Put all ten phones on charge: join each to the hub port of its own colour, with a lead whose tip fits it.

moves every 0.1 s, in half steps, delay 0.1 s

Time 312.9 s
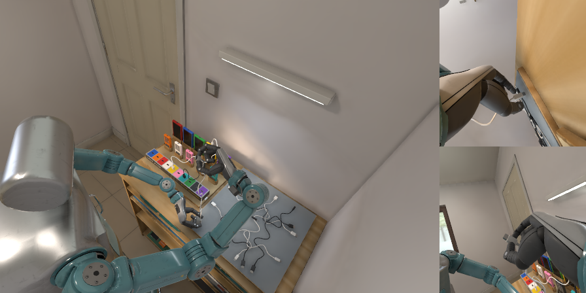C545 R496638375405526516502454589002t518534606i518558608m507544562e503689316 L502748377590542492511495599012t515472624i515434625m506456574e397707423

Lt500497500i500504500
Li500504500
Lt500497500i500504500
Li501504500
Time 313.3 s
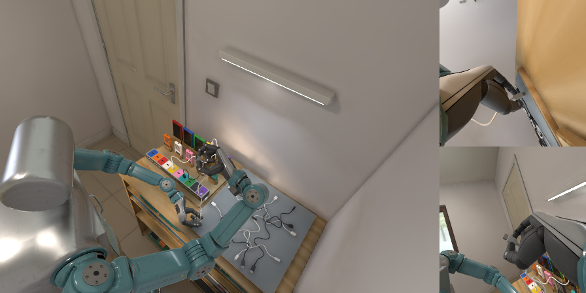C545 R496638375405526516502454589002t518534606i518558608m507544562e503689316 L502748377590542492511495599006t515469624i515439625m506456574e397707423

Lt500497500i501505500
Lt500497500i501505500
Lt499500500i500501499
Lt500496499i500505498m500500499
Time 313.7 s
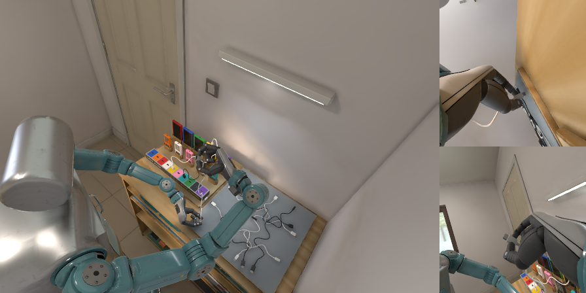C545 R496638375405526516502454589002t518534606i518558608m507544562e503689316 L502748377590542492511495599003t515467624i516442626m506456574e397707423

Lt501492498i501508497m500500497
Lt501490497i501509497
Lt501490497i501509497m500500497
Lt501490497m500500497
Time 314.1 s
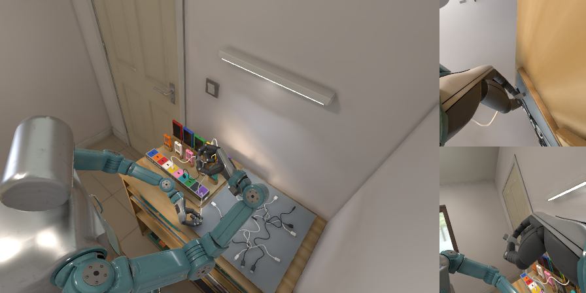C545 R496638375405526516502454589002t518534606i518558608m507544562e503689316 L502748377590542492511495599001t515466624i516444625m506456572e397707423

Lm500500497
Lm500500497
hold
Lt501488496i502512496m500500497
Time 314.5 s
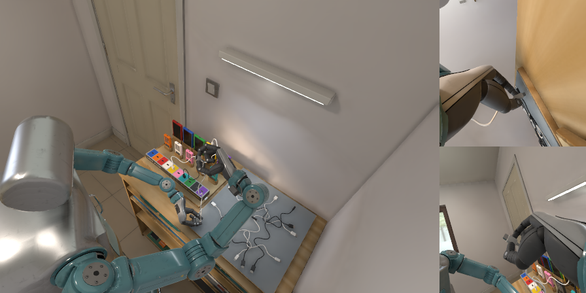C545 R496638375405526516502454589002t518534606i518558608m507544562e503689316 L502748377590542492511495599001t515466624i516443625m506456568e397707423

L501498498500496500500t503480493i504520492m500500497
L501494498500490500500t503476490i505524489m500500497
L501488498499482502500t503475490m500500497
L499480493497478501500m500499498
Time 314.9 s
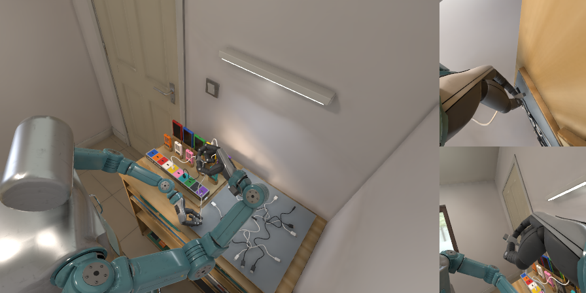C545 R496638375405526516502454589002t518534606i518558608m507544562e503689316 L502747377590543499503496600000t515465624i516444625m507456564e397705425

L498478484496482498500m500499498e486512496
L499484493497482501500e466554462
L498492504498480504500e469548461
L500490504499482502500e480530470
